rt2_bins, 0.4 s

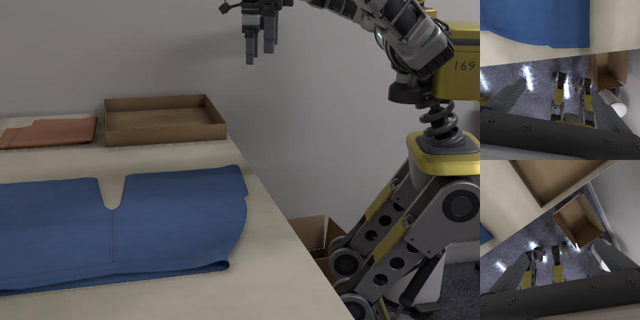R 441 -218 1019, 0 0 -100, 0 -100 0, 110. L 361 182 1116, 0 0 -100, 0 -100 0, 110. Base. Camera 280 1394 1291, 11 -93 -34, -99 -12 0

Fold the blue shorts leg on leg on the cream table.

0 128 128 128 128 128 128 0 128 128 128 128 128 128 0 128 128 169
